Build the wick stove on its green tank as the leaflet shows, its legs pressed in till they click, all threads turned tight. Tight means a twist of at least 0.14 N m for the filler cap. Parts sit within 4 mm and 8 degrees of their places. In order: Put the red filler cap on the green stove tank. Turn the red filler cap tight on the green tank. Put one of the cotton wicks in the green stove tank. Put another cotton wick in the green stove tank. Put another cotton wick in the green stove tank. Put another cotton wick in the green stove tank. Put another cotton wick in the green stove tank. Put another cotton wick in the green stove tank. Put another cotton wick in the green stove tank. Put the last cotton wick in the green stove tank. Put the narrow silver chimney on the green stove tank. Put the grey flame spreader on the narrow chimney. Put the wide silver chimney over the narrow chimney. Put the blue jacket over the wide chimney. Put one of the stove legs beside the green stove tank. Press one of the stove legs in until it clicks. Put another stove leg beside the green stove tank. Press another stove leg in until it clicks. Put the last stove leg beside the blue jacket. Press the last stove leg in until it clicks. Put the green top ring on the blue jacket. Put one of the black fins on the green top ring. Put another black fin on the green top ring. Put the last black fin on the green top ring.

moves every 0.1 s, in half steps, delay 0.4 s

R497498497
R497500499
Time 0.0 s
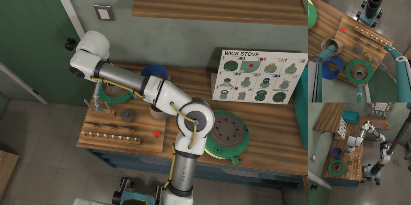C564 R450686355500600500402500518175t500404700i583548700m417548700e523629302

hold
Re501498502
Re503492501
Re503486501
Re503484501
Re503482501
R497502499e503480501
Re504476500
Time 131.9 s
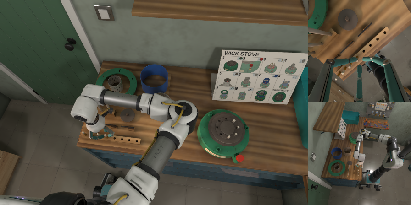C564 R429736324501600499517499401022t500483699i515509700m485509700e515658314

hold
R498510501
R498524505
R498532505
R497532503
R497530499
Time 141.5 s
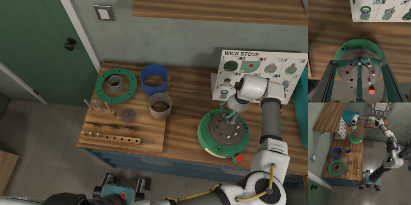C564 R580726341500600500582500443006t500491700i508504700m492504699e560642254

R497494497t500499499i501500499m499500499
R497482497t500498500i502501499m498501499
R490468498t500497500i502502500m498501500
R473458494500502500500t500494500i506503500m495503500
R450458492500504500500i504503500
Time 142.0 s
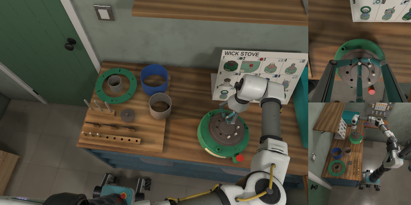C564 R580726341500600500582500443009t500489700i510505700m490505700e560642254

R418464489500506500500
R386472486500508500500m499501500
R363480483500508500500
R349488482500508500500
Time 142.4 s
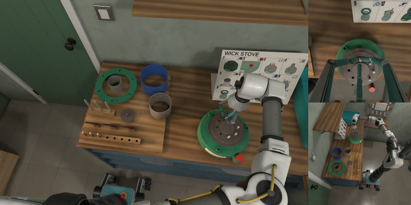C564 R578721341500600500582500442020t500484700i514508700m486507699e560641252

R342494481498508501500
R340500480499510503500
R340504480499510503500
R339506478499510503500
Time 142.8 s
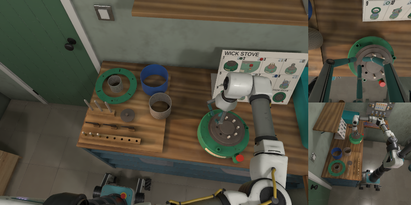C564 R560718339501600501579500439022t500483700i515509700m485508699e561641249

R340506480500510500500e493502534
R340508480500510500500
R340510480500510500500
R340512480499510503500
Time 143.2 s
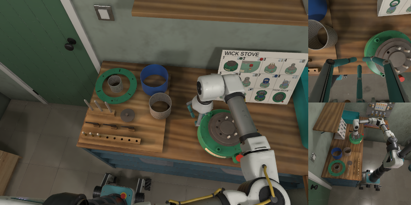C564 R536719337500600500576500435022t500483700i515509700m485508699e560641251

R340512480499508503500
R340514480499508503500
R340514480500508500500e463516589
R340514480500510500500e459514593
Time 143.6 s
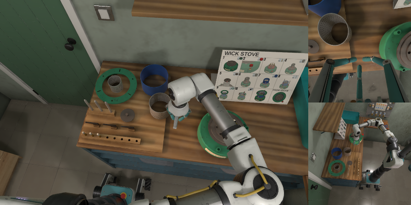C564 R512721334501600500572500431022t500483700i515509700m485508699e558642259

R342516479500510500500
R342516479500510500500
R342516479501510502500
R340518480501510502500
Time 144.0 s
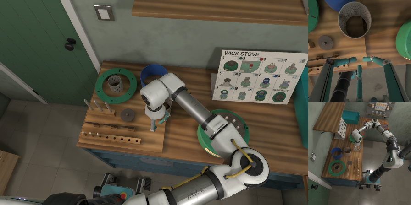C564 R488723332500600500569500428022t500483700i515509700m485508699e553645273

R340518480501510502500
R341520482500510500500
R342520481500510500500e389528600
R342524481500510500500e382526595
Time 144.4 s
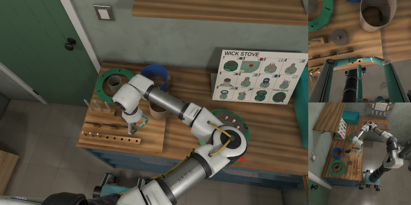C564 R464726330500600500565500424022t500483700i515509700m485508699e543649291

R349528480500508500500
R358532481501508502500
R383530483501506502500
R411528487501506502500
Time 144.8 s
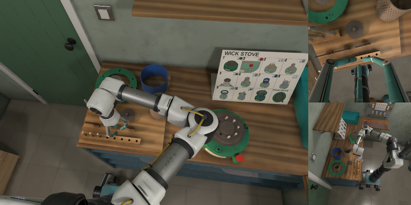C564 R441729328501600500561500421022t500483700i515509700m485508699e526653308

R443520491
R466512493
hold
hold
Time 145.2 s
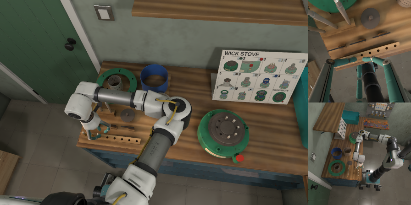C564 R421734326500600500558500419022t500483700i515509700m485508699e509658318

hold
hold
hold
hold
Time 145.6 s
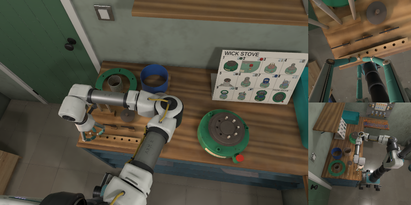C564 R418736325500600500557500418022t500483700i515509700m485508699e506659319

hold
R499500498
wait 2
R497512503
R497526508
R497534508
R498534505
R498532501
R499528498
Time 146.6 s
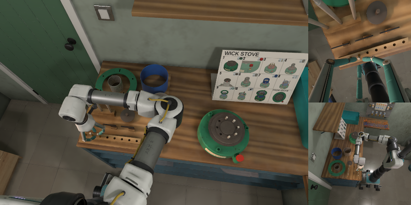C564 R418737326500600500558500418022t500483700i515509700m485508699e506660319

hold
hold
hold
hold
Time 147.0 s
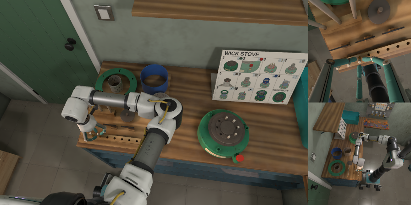C564 R418742327500600500558500418022t500483700i515509700m485508699e505663318

hold
Rt500509500i493496500m508496500
hold
Rm506497500
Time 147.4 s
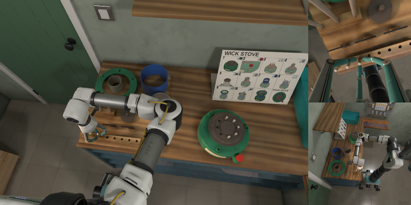C564 R418744327500600500558500418022t500483700i515509700m485508699e506663318

hold
Rt500502500i496497499m503498500
Rt500503499i494496498m505497499
Ri492495498m506496499
Rt500504498i492495497m507496498
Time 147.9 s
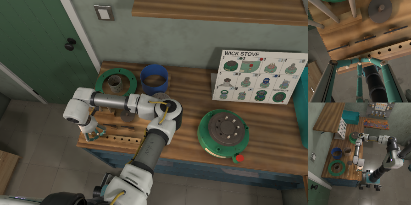C564 R418744327500600500558500418008t500490700i510506700m491505700e506663318

Rt500505498i491495496m508496497
Rt500506497i490496495m509496496
hold
hold
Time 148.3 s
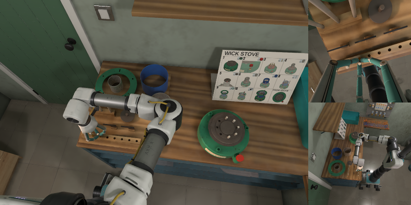C564 R418744327500600500558500418006t500490700i508504700m491504700e506663318

hold
R497476499
R497452499
R497434499
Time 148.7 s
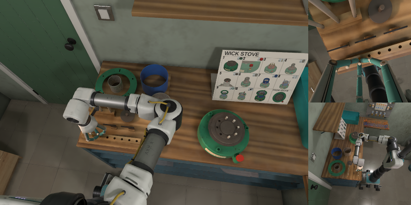C564 R418744327500600500558500418006t500491699i508505699m492504700e506663318

R503430497
R519434498500498500500
R540440497500496500500
R575446497499494498500
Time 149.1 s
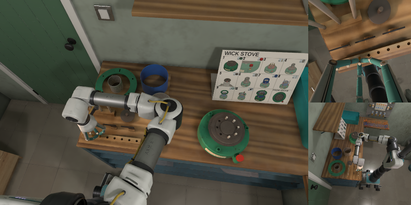C564 R418739327500600500558500418006t500491699i508505699m492504700e506661318

R606450496499492498500
R632456496499492498500
R647462495500490500500
R653468495500490500500
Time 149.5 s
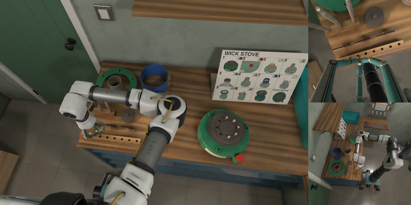C564 R423730327500600500559500419006t500491699i508505699m492504700e511656317

R655470494500490500500
R655474494499490498500e621468373
R656476496499490498500e609466367
R656478496499490498500
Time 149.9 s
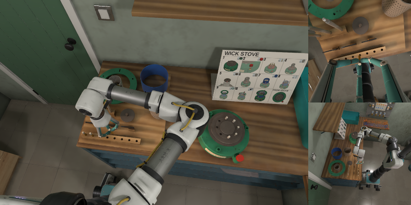C564 R444724326500600500563500422006t500491699i508505699m492504700e530651305

R656480496499490498500
R656480496499490498500
R656480496499490498500
R658480495501490497500
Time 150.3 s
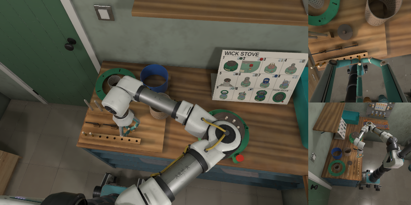C564 R468720325499600500567500425006t500491699i508505699m492504700e547646285

R658482495501490497500
R657482493500490500500
R658482495500490500500
R658480495500490500500
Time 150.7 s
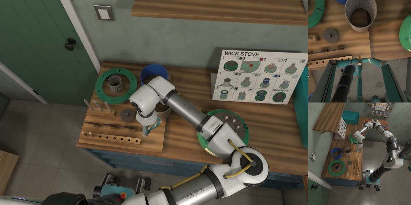C564 R492718325500600500570500429006t500491699i508505699m492504700e557643265

R658480495501488497500
R658478495501488497500
R656478496501490497500
R656478496499490498500
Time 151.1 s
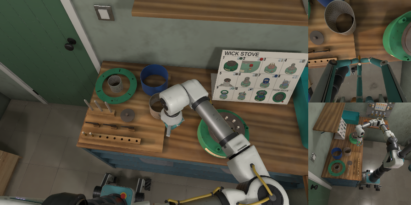C564 R516715324499600500574500433006t500491699i508505699m492504700e561641248

R656476496499490498500
R653478495499490498500
R644482494501490497500
R622488493502492499500
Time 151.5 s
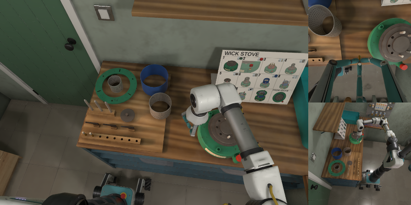C564 R540713323500600500578500437006t500491699i508505699m492504700e562639237

R596494494502494499500
R561504494
R531512497
R510514498
